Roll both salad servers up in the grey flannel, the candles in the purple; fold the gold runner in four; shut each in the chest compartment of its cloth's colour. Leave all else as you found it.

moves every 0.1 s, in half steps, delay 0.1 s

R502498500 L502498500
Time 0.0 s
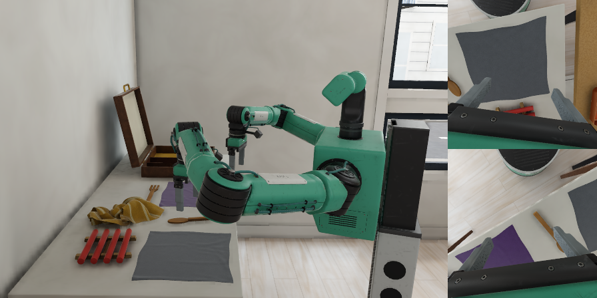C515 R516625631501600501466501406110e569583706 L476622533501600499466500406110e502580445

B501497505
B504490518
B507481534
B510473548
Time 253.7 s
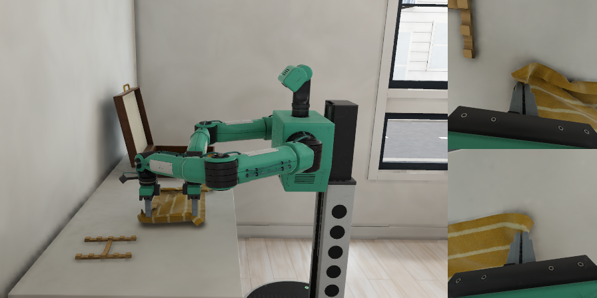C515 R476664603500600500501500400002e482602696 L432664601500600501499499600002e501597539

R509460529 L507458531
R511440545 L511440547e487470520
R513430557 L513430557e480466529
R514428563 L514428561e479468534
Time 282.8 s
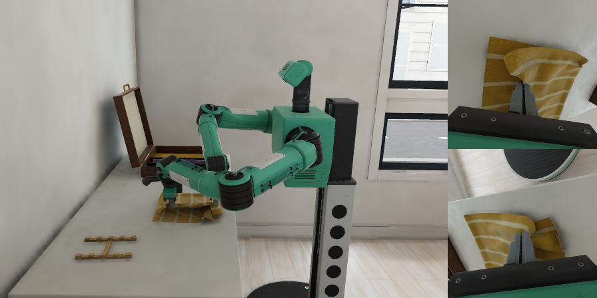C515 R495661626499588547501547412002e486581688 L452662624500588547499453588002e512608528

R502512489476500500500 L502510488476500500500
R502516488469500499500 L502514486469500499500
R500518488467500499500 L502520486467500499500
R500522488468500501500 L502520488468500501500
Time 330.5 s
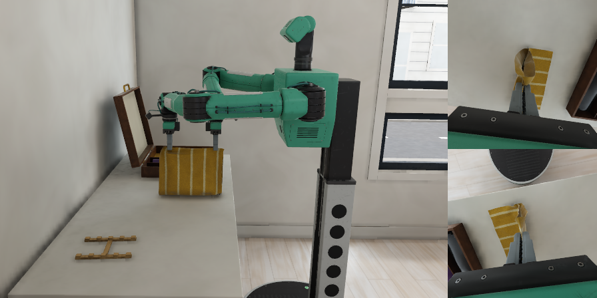C515 R494619678500600500502500400002e488544768 L443619678500600500498500600003e480556592

R504534461 L504532461
R502534461e483520458 L504534459
R502534463 L502534459
R502532463500500500500 L502534463
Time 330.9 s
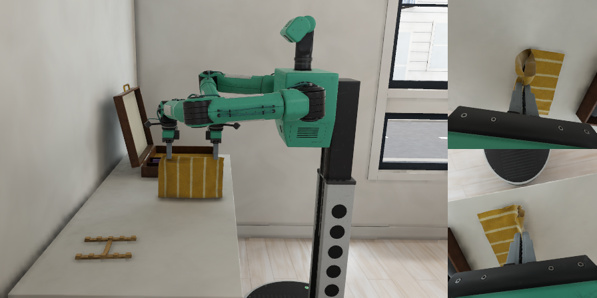C515 R494627669500600500502500400002e483549759 L443627669500600500498500600003e481559585

R504532463504500499500 L502532463502500500500
R505534465506500501500 L503534465506500501500
R502534463508500501500 L503532465508500501500
R502534463508500501500 L502534463510500500500
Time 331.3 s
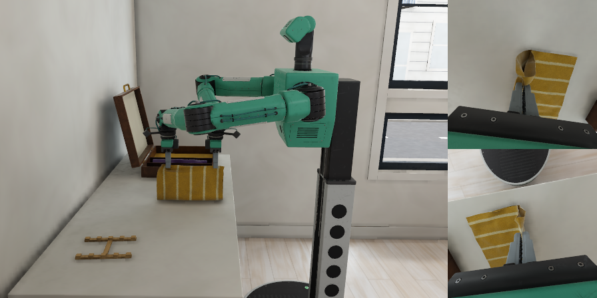C515 R494635661500600503502503400002e480554748 L443635661500600502498498600003e483564577

R503534465508500501500 L502534463510500500500e516520459
R505534465508500501500 L503534465508500501500
R505532465508500501500 L503532465508500501500
R503534465508500501500 L503532465508500501500
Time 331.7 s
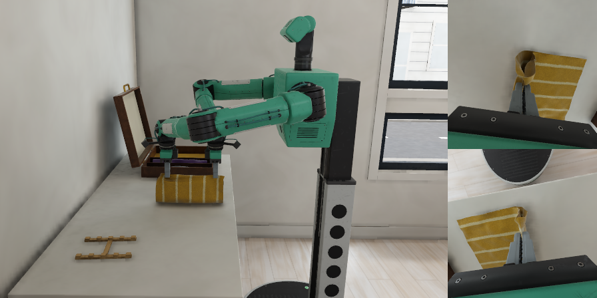C515 R495643653500599510502510401002e478558735 L443643653500600509498491600003e486568568

R503534467508500499500 L503532465508500501500
R503534467508500501500 L503534465508500501500
R503532465508500501500 L503534465508500501500
R503532465508500501500 L503532465508500501500
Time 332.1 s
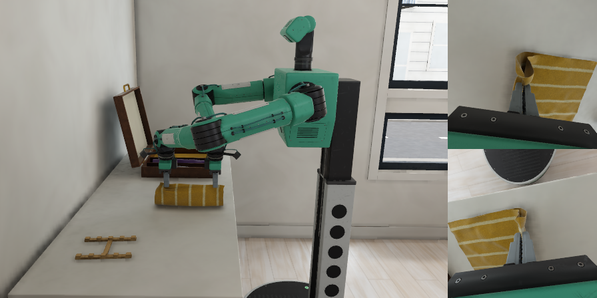C515 R495651646500599517501517401002e479564722 L443651645499599516498484599003e491573559

R503532467510500500500 L503532465510500500500
R505534469512500500500 L501532467514500502500
R503534467514500500500 L501532467516500501500
R503532467516500501500 L503530467516500501500
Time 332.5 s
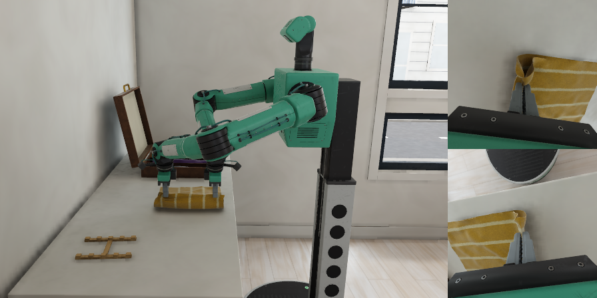C515 R495659638500597525501525403002e481569709 L443658637499597524498476597003e497579551

R503532469518500501500 L503530469518500501500e528522471
R504532471518500499500 L503532469518500501500
R504528473514498500500e528538449 L501528469514500502500
R504524475510498500500e528546461 L502524473512500500500
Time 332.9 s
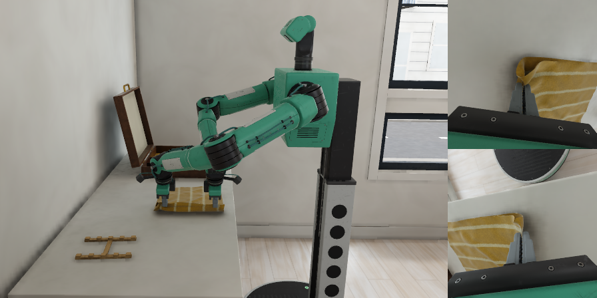C515 R495666630500592538501538408002e486575693 L444666630499593537498463593003e503583544

R503518481506500501500e524536470 L501516482508500501500
R502512488504500501500 L502512488504500501500
R501506496 L503506493
L502500500
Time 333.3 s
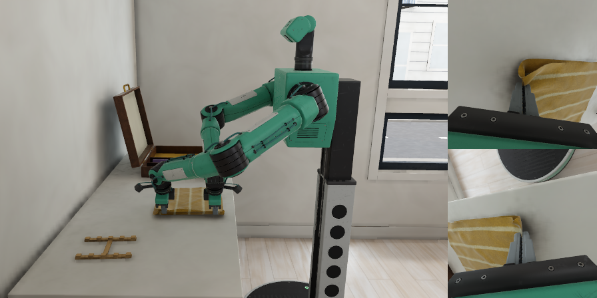C515 R495671625500590544502544410002e491582687 L444670625499590543498457590003e507587541

L500498502500500500500
hold
hold
L502496502
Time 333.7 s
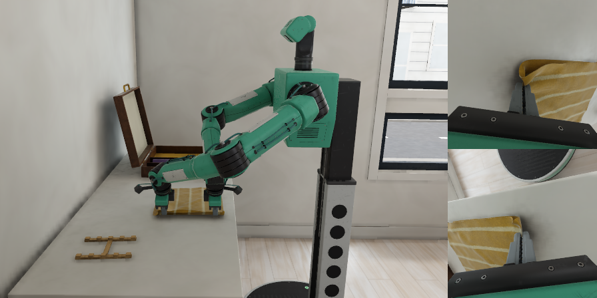C515 R495671625500590544502544410002e491582686 L444671624499590544498456590003e508587541

hold
hold
R503498504
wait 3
R502498502500500500512 L502498502500500500511
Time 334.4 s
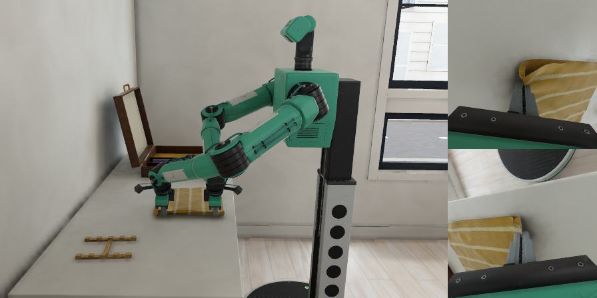C515 R495671625500590544502544410002e491582686 L444671624499590544498456590003e508587541

hold
hold
hold
R502498502500500500506 L503498504500500500506
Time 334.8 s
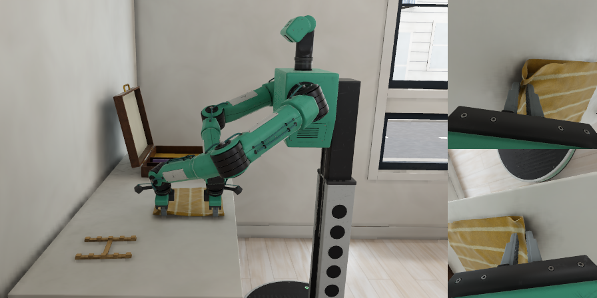C515 R495671625500590544502544410014e491582686 L444671624499590544498456590014e508587541

hold
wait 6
L503498504
hold
hold
